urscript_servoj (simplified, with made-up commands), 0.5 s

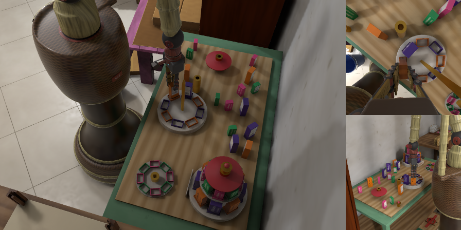R joints -22 20 45 108 4 6 -51, 398 154 899, 1 1 -100, 93 -36 0, 23. Torso joints 385. Base. Camera 956 -513 1986, -35 42 -84, 76 65 0
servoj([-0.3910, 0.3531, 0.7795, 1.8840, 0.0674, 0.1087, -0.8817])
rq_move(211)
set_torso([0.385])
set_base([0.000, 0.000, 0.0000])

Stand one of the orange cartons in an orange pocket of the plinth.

servoj([-0.3916, 0.3763, 0.7923, 1.8654, 0.0759, 0.0915, -0.8940])
rq_move(214)
set_base([0.000, 0.000, -0.0001])
